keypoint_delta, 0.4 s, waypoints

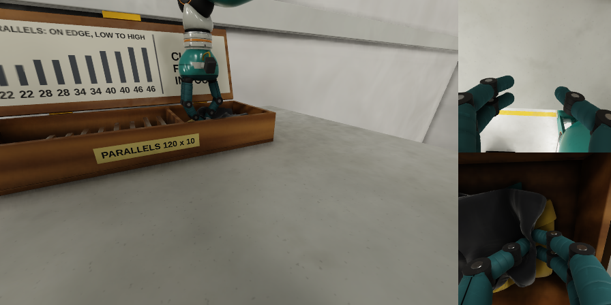R -67 111 459, -1 100 0, -88 -1 -47, 0, tips 0 -13 145, 12 4 146, -12 4 147. L -379 -25 -39, 0 100 1, 88 -1 47, 49, tips 0 33 145, 12 -32 147, -12 -33 146. Base. Head -28 24. Camera 161, 0 41 91, 100 0 0

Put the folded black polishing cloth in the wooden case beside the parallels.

R500501500531499517470499483t500486500i500522501m500522500 L500499500503501503495501499t500500500i500500500m500499500 B500500500 E505501
